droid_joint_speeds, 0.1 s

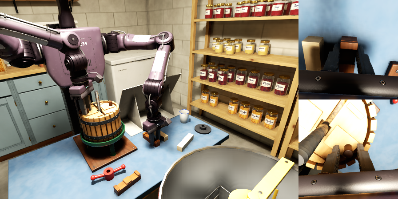R joints 125 24 -112 131 -64 19 -31, 328 -59 239, 1 0 -100, 72 -70 1, 30. L joints 92 38 -125 96 -56 -2 -30, 463 204 25, 0 0 -100, 4 -100 0, 27. Torso joints 672. Base. Camera 1048 -224 584, -75 52 -41, 59 81 -5

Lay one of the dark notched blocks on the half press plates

[0.22, 0.11, 0.21, 0.02, -0.13, 0.34, -0.01, 0.73, 0.00, 0.00, 0.00, 0.01, 0.00, -0.01, 0.00, 1.00, 0.001, 0.000, 0.000, 0.00]
